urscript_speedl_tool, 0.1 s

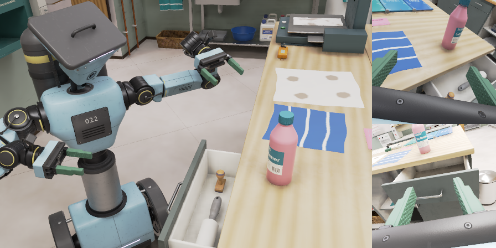R -323 603 772, 99 12 -11, -11 4 -99, 60. L 118 500 1094, 56 32 -77, -81 2 -58, 110. Camera 858, -3 53 85, 100 5 0

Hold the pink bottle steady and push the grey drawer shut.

speedl(in_tool([-0.118, -0.043, 0.161, -0.19, -0.15, 0.02]), a=5) # right
rq_move(181) # right
speedl(in_tool([0.153, 0.081, 0.152, 0.07, -0.15, -0.03]), a=5) # left
rq_move(0) # left
